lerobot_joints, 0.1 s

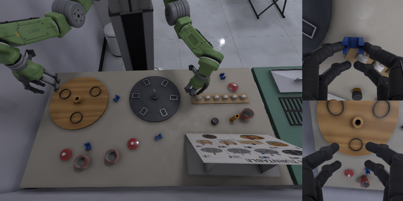R joints 30 -19 90 45 111 158 -9, 434 -400 240, 0 0 -100, 0 100 0, 44, tips 18 -30 147, 18 30 146, -18 30 146, -18 -30 146. L joints 13 -20 68 48 142 117 57, 474 278 65, 1 -2 -100, -33 95 -3, 28, tips 18 23 146, 18 -22 146, -18 -9 143, -18 10 143. Torso joints 781. Base. Camera 826 8 774, -43 4 -90, 15 99 -3
{"right_j1.pos": 29.8, "right_j2.pos": -18.6, "right_j3.pos": 89.9, "right_j4.pos": 45.3, "right_j5.pos": 110.8, "right_j6.pos": 158.5, "right_j7.pos": -9.0, "right_grip.pos": 34, "right_thumb_x.pos": 18.4, "right_thumb_y.pos": -29.8, "right_thumb_z.pos": 146.6, "right_index_x.pos": 18.4, "right_index_y.pos": 29.7, "right_index_z.pos": 146.4, "right_middle_x.pos": -18.4, "right_middle_y.pos": 29.7, "right_middle_z.pos": 146.4, "right_ring_x.pos": -18.4, "right_ring_y.pos": -29.6, "right_ring_z.pos": 146.4, "left_j1.pos": 12.6, "left_j2.pos": -19.8, "left_j3.pos": 67.6, "left_j4.pos": 48.0, "left_j5.pos": 142.3, "left_j6.pos": 117.2, "left_j7.pos": 57.2, "left_grip.pos": 23, "left_thumb_x.pos": 18.4, "left_thumb_y.pos": 22.8, "left_thumb_z.pos": 146.2, "left_index_x.pos": 18.4, "left_index_y.pos": -21.7, "left_index_z.pos": 146.1, "left_middle_x.pos": -18.4, "left_middle_y.pos": -9.5, "left_middle_z.pos": 142.8, "left_ring_x.pos": -18.4, "left_ring_y.pos": 10.0, "left_ring_z.pos": 142.6, "t1.pos": 780.8, "forward.pos": 0.0, "left.pos": 0.0, "turn_left.pos": 0.0}

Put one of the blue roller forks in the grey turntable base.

{"right_j1.pos": 29.8, "right_j2.pos": -18.6, "right_j3.pos": 89.9, "right_j4.pos": 45.2, "right_j5.pos": 110.8, "right_j6.pos": 158.5, "right_j7.pos": -9.0, "right_grip.pos": 35, "right_thumb_x.pos": 18.4, "right_thumb_y.pos": -30.5, "right_thumb_z.pos": 147.1, "right_index_x.pos": 18.4, "right_index_y.pos": 29.5, "right_index_z.pos": 146.7, "right_middle_x.pos": -18.4, "right_middle_y.pos": 29.5, "right_middle_z.pos": 146.7, "right_ring_x.pos": -18.4, "right_ring_y.pos": -29.4, "right_ring_z.pos": 146.7, "left_j1.pos": 4.3, "left_j2.pos": -19.1, "left_j3.pos": 67.2, "left_j4.pos": 46.8, "left_j5.pos": 143.5, "left_j6.pos": 116.7, "left_j7.pos": 47.8, "left_grip.pos": 11, "left_thumb_x.pos": 18.4, "left_thumb_y.pos": 11.8, "left_thumb_z.pos": 143.2, "left_index_x.pos": 18.4, "left_index_y.pos": -6.6, "left_index_z.pos": 141.0, "left_middle_x.pos": -18.4, "left_middle_y.pos": -7.7, "left_middle_z.pos": 141.8, "left_ring_x.pos": -18.4, "left_ring_y.pos": 8.7, "left_ring_z.pos": 142.1, "t1.pos": 780.4, "forward.pos": 0.0, "left.pos": 0.0, "turn_left.pos": 0.0}
